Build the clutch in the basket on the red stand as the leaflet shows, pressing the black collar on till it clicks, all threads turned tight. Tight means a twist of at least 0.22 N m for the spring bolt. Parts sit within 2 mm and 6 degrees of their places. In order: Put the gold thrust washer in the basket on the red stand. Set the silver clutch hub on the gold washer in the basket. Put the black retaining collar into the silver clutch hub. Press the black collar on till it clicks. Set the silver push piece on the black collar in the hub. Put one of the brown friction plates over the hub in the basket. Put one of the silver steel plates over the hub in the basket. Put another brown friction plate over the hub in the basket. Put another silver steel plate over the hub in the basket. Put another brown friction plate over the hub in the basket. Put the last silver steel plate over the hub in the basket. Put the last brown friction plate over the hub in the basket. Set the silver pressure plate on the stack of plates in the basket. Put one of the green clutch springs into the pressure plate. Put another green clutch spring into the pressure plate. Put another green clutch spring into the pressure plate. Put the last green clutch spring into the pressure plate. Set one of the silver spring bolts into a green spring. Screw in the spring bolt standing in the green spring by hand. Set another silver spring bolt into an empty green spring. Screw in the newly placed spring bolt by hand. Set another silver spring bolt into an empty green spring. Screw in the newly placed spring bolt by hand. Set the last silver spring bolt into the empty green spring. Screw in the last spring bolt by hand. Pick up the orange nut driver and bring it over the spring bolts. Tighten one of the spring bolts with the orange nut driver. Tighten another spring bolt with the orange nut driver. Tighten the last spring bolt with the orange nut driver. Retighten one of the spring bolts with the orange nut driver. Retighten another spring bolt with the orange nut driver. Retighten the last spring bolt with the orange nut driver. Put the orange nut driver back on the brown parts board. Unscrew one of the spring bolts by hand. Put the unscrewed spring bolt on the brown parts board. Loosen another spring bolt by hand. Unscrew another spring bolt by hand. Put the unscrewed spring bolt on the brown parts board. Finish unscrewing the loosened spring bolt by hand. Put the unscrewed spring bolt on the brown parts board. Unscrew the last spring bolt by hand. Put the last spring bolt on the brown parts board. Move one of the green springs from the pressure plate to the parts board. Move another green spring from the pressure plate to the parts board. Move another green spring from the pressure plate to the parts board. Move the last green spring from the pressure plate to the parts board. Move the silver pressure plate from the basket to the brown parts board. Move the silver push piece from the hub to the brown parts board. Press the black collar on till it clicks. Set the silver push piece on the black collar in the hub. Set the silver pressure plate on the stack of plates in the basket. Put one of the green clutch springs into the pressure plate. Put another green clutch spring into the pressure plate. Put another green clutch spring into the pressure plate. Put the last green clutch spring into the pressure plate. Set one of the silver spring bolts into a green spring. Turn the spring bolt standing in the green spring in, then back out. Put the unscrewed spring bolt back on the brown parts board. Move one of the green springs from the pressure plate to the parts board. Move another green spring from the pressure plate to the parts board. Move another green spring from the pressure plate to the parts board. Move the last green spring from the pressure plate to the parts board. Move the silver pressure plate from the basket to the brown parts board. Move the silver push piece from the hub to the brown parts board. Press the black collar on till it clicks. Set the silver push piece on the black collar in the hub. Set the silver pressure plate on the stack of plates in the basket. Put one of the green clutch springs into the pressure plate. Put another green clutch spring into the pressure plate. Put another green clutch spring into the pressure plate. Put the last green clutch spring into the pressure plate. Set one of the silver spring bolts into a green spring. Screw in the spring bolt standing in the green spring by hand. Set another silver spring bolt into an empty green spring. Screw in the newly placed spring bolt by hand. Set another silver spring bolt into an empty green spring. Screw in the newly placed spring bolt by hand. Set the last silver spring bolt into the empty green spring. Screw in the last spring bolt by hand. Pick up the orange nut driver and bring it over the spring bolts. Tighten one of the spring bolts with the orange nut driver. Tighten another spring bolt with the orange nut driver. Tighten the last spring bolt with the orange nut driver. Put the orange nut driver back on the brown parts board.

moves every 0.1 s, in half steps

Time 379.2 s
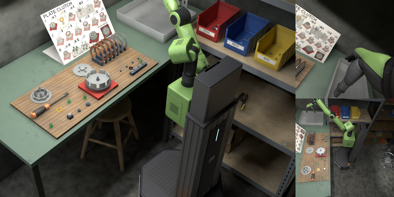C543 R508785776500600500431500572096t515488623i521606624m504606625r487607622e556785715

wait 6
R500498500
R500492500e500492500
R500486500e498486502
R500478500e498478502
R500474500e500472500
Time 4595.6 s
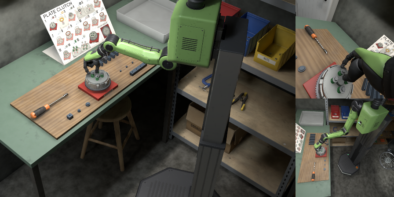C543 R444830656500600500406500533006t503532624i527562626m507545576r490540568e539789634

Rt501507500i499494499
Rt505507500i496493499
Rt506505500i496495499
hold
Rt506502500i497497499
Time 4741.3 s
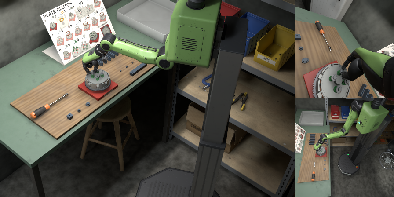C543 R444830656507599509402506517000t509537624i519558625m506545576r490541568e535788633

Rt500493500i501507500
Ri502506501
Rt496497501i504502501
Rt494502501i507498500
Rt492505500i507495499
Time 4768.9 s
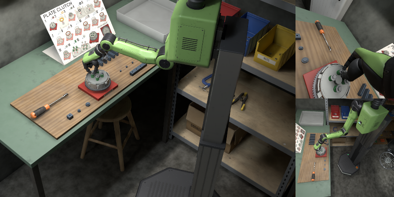C543 R444830657508599509402506517004t514534624i515560626m507545576r490540569e535788634

Rt501493501i500506500
Rt495497500i505502500
Rt489502500i510498500
Rt487506500i512495500
Rt491507500i508494500
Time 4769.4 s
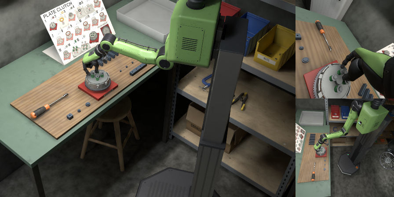C543 R444831656508599509402506517005t504532625i527561626m507545576r490540569e535788633

Rt498507499i502494499
Rt502508499i497493499
Rt505507499i496493499
Rt506503500i497496499
Ri497496499
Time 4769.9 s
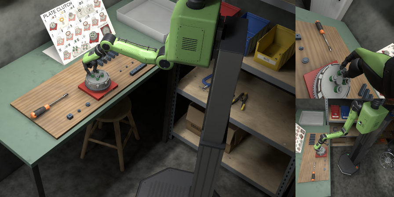C543 R444831656508599509402506517000t505539625i526556626m507545576r490540569e535788633

Rt505501500i496497499
Rt506501499i496497498
Rt507501499i495497498
Rt508501499i495497498
Rt509501499i496497498
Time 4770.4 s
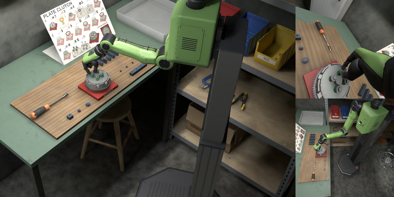C543 R444831656508599509402506517000t508537624i519559626m507545576r490540569e535788633

Rt509502500i497496499
Ri498496499
Rt505497501i498502501
Rt504494500i499505500
Rt503493500i499505500
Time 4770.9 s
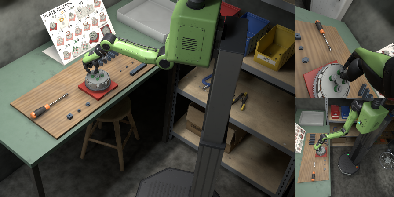C543 R444831656508599509402506517007t515532625i515562626m507545576r490540569e535788634

Rt498496500i503503500
Rt491500500i508500500
Rt488505500i512496500
Rt489507500i511494500
Rt496507500i505494499
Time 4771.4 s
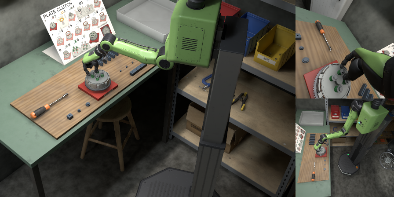C543 R444831656508599509402506517003t503534625i528559626m507545576r490540569e535788633

Rt501507500i499493499
Rt504507499i495493498
Rt505504499
Rt505503500i497496499
hold
Rt504502500i497497499
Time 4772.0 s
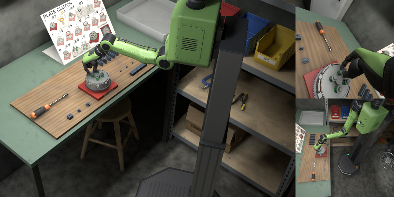C543 R444830656508599509402506517000t505539625i525556626m507545576r490540569e535788633

Rt505501500
Rt506501499i497497498
Ri497497498
Rt506501500i497497499
hold
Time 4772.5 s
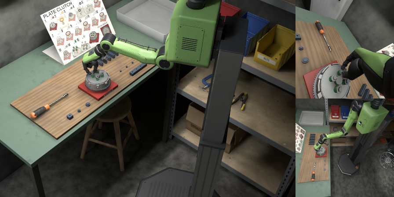C543 R444830656508599509402506517000t508538624i521558626m507545576r490540569e535788633

Rt502497500i499501500
Rt501494500i501503500
Rt500493500i502505500
Rt499495501i503503500
Rt496499501i504500500
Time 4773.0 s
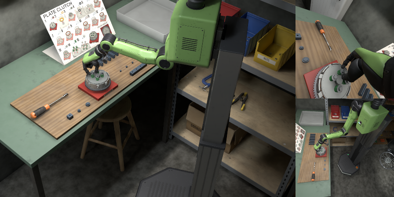C543 R444831656508599509402506517007t508531624i523563626m507545576r490540569e535788633

Rt494503500i505497500
Rt494505500i505496500
Rt497505500i503495500
Rt500506499i499495499
Rt503507499i496493499
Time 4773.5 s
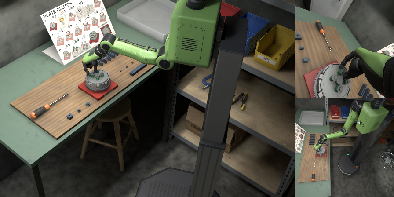C543 R444831656508599509402506517000t503536625i528557626m507545576r490540569e535788633

Rt505506499i495494499
Rt505503500i497496499
hold
Rt504502500
Ri498496499
hold
Rt504501500
Ri498496498
hold
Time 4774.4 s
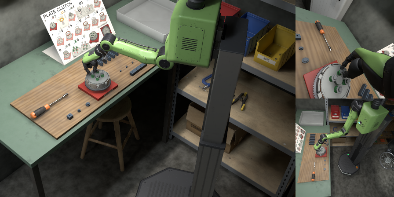C543 R444831656508599509402506517000t506539625i524557627m507545576r490540569e535788633

Rt505501500
Rt500497500i501501500
Rt498495500i503503500
Rt497495500i503503500
Rt497497500
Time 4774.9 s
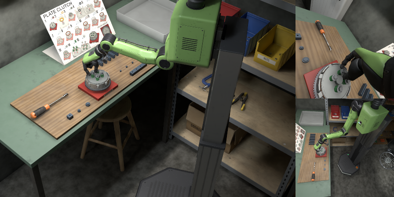C543 R444831656508599509402506517003t504534624i527560626m507545576r490540569e535788633

Rt497500500i502499500
Rt497502500
Rt498503500i502497500
Rt500503500i500497500
Rt503504500i497495499
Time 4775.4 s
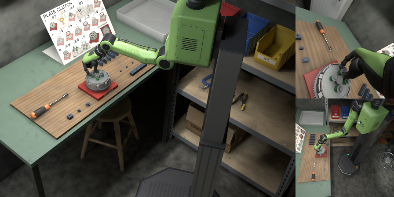C543 R444831656508599509402506517000t503537625i528557626m507545576r490540569e535788633

Rt505506500i495494499
Rt505503500
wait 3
Rt504502500i498496499
hold
Ri498496498
hold
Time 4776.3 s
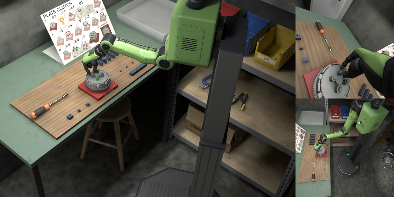C543 R444831656508599509402506517000t505538625i524557627m507545576r490540569e535788633

hold
Rt503503499
Rt501500499i501498499
Rt497497500i503502500
Rt497496501i503503500
Rt500494501i500504500
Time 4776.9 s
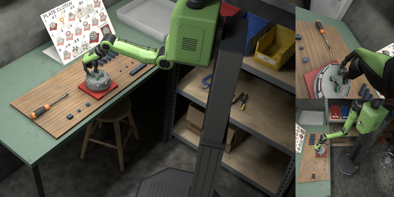C543 R444831656508599509402506517001t503536625i527559626m507545576r490540569e535788633

Rt505494500i495505500
Rt509493500i491505500
Rt510495500i491504500
Rt499501500i500499500
Rt502500499i497501499m500499499r500500498
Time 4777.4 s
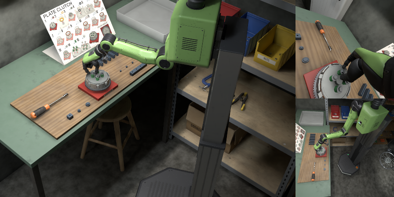C543 R444831656508599509402506517009t511530625i520564626m507545576r490540569e535788633

Rt503499499m499499498r500500497
hold
Rt502505500i498498500
Rt500505500i499497500
Ri500496500
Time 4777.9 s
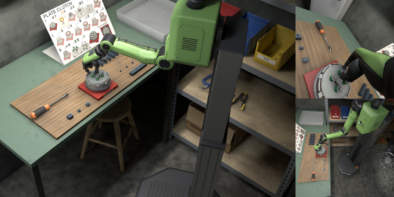C543 R444831656508599509402506517006t515532625i515563625m506544574r490540566e535788633

Rt500499500i500495500
Ri500496500
Rt501502500i500499500
Rt501507499i501497499m500500499r500500499
Rm500500497r500500497
Rt500507498i500496499
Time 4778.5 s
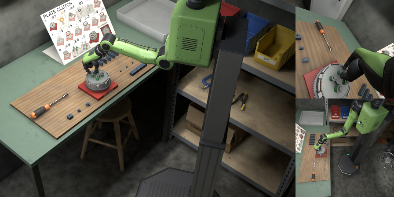C543 R444831656508599509402506517004t515533625i516560625m506544573r490540565e535788633

Ri500496499m500500497r500500497
Rm500500497r500501498
Rt501504499r500501498
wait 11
Rt500502499i500498499m500500501r500500501
Rt500496500i500504500m500500502r500500502
Rt499495500i501505500m500500503r500500503
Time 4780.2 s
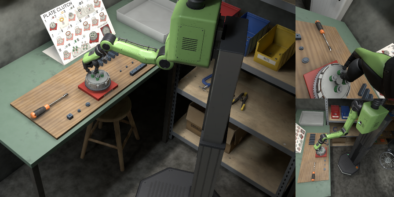C543 R444831656508599509402506517004t515533624i516560625m506544570r490541562e535788633

Rt495497500i505503500m500500503r500500503
Rt491501500i509499500m500500503
Rt489505500i511495500r500500502
Rt492507500i508494500m500501502
Rt497507500i502494500r500500502
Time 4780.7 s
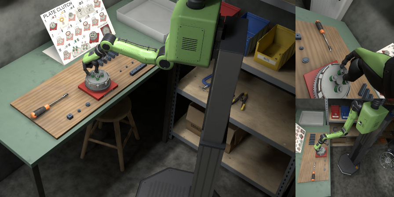C543 R444831656508599509402506517003t504533624i528559625m506544574r490541566e535788633

Rt502507499i497494499
Rt505507500i495493499m500500501
Rt505504500i496495499
Rt505502500
Ri498496498m500500501r500500501
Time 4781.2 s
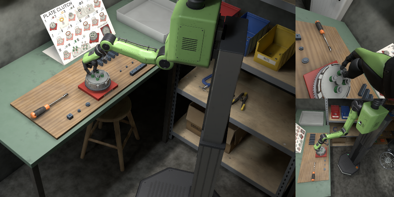C543 R444830656508599509402506517000t505539624i524556626m506545576r490541567e535788633

Ri498497498
Rt505501499i497497498
hold
Rt506501500i497497499
hold
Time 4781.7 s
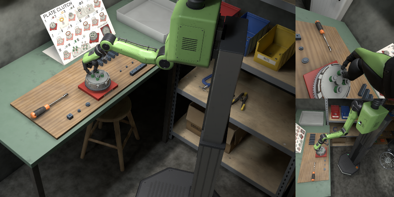C543 R444831656508599509402506517000t507537624i521557625m506545576r490541568e535788633

hold
Rt502497500i500501500
Rt500494500i501504500
Ri502505500
Rt498497500i503502500
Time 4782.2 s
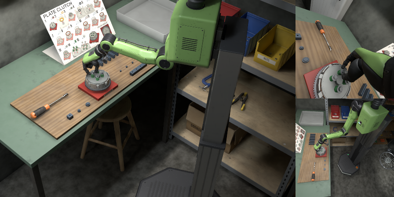C543 R444831656508599509402506517006t508532624i522562626m506545576r490541568e535788633

Rt496500500i505499500
Rt494503500i505497500
Rt495504500i505496500
Rt498505500i501496499
Rt502506500i498494499
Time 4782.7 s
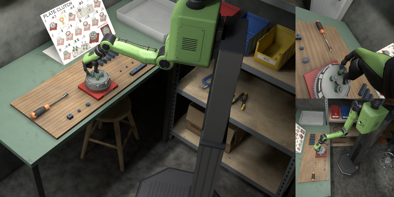C543 R444831656508599509402506517000t502536624i528557625m506545576r490541568e535788633

Rt505506500i496493499
Rt506504500i496495500
Ri497496499
hold
Rt504502500
Ri498497499
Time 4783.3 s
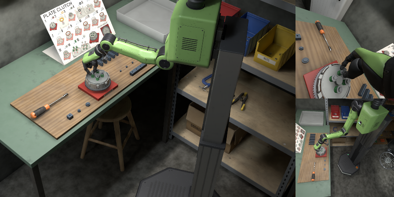C543 R444831656508599509402506517000t505539624i525555626m506545576r490541568e535788633

hold
Rt505502500
hold
Ri498497498
Rt501499500i500500499
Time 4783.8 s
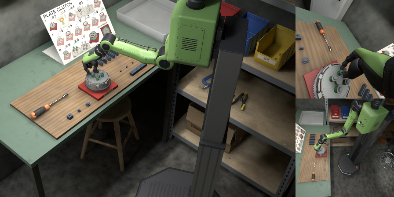C543 R444831656508599509402506517000t506538624i523557626m506545576r490541568e535788633

Rt499497500i501502500
Rt497496500i503503500
Ri503502500
Ri503500500
Rt498500500i502499500
Rt498501500i502498500
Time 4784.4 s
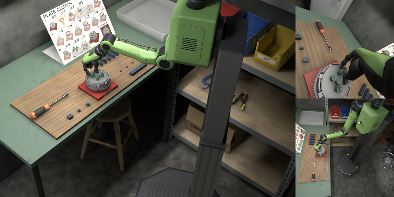C543 R444831656508599509402506517002t503535624i528559626m506545576r490541568e535788633

Rt498502500i500498500
Rt501504499i498496499
Rt504505500i496494499
Rt506506499i496494498
Rt505503500i496496499
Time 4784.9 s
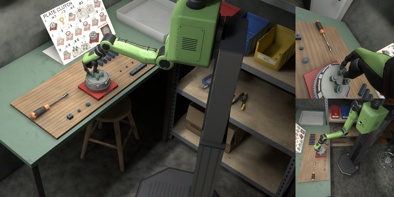C543 R444831656508599509402506517000t504539624i526555626m506545576r490541568e535788633

hold
hold
Rt504502500i499496499
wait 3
Rt504502500
hold
Rt503502499
Rt499499500i501499499
Rt497496500i503502499
Ri503503500
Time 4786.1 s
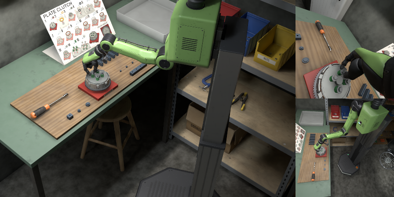C543 R444831656508599509402506517000t503537624i527557625m506545576r490541568e535788633

Rt502494500i499505500
Rt507494500i494506500
Rt510494500i490505500
Rt499500500i501500500
Rt501500500i499500500m500500499
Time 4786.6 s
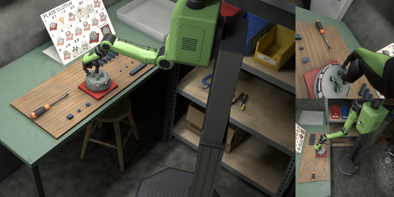C543 R444831656508599509402506517008t508531624i522563626m506545576r490541568e535788633

Rt505499500i497501500m500499498r500499499
Ri494502500r500499498
Rt505497500i496503500
Ri497502500
hold
Ri499500500
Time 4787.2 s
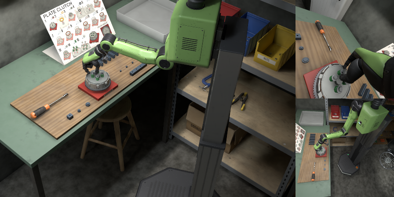C543 R444831656508599509402506517011t515528624i515566626m506544575r490540566e535788633

hold
R500502500
hold
R500502500
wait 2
Rt500501500i500498500
Rt500504500i500495500
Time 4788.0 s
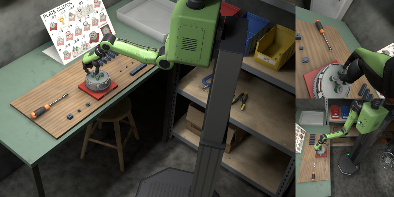C543 R444831656508599509402506517010t515529624i516564626m506544574r490540566e535788633

Ri500495500
Rt500504500i500494500
Rt500499500i501494500
Rt500502499i500497499
Rt500505499i501495498m500500498r500500498
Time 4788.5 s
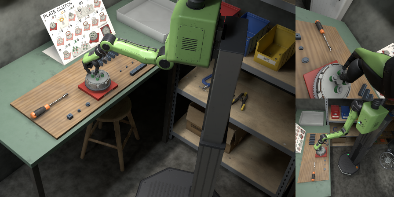C543 R444831656508599509402506517007t515530624i516559626m506544574r490540566e535788633

Ri500497498m500500497r500500497
Rt501507499i501496499m500500497r500500497
Rt501505499m500500497r500500497
Ri501495499m500500497r500501498
Rm500500497
hold
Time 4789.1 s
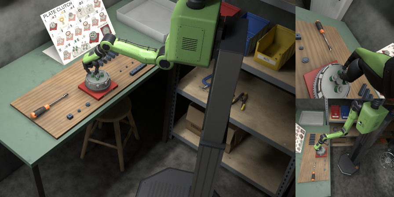C543 R444831656508599509402506517006t515531624i516559626m506544569r490541561e535788633

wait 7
Rt500503499i500497499m500500501r500500501
Rt500497500i500503500m500500502r500500502
Rt500495500i501505500m500500503r500500503
Rt496497500i505504500m500500503r500500503
Rt491500500i509500500m500500503
Rt487505500i511495500r500500502
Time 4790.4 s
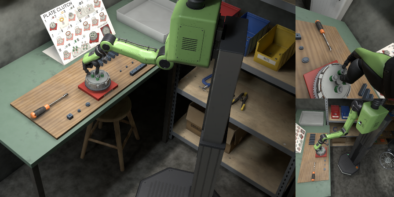C543 R444831656508599509402506517011t511527624i521564626m506544572r490541565e535788633

Rt489506500i509494500
Rt496507500i504494500m500501501r500500502
Rt501508499i498493499m500501501
Rt504509499i495493499m500500502
Rt505505500
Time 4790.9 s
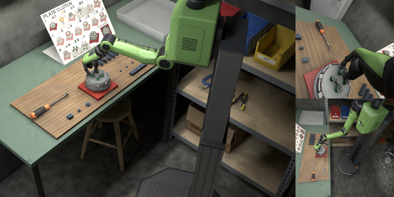C543 R444831656508599509402506517000t504537624i527555626m506545574r490541567e535788633

Rt505502500m500500501
Rt505501500i497497499r500500501
Rt506501499i496497498
Rt507501499i495498498
Rt508501499i494497498
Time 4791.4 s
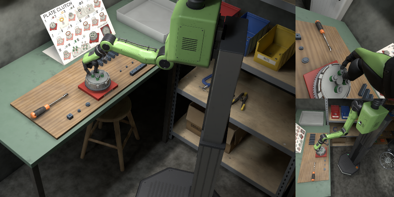C543 R444831656508599509402506517001t507535624i523557626m506545575r490541568e535788633

Rt509502499i495497498
Rt508503499i495496498
Rt508503499i497496499
Rt505498500i498501500
Rt504495500i499503500
